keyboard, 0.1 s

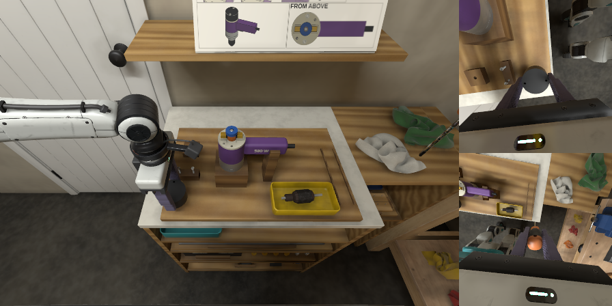R 374 172 257, 0 100 0, 100 0 0, 32. L -147 491 253, 0 100 0, 0 0 -100, 67. Base. Head 0 52. Camera 563, 0 79 62, 100 0 0

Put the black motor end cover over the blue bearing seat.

R> x32 L> d3 r23 w2 x10
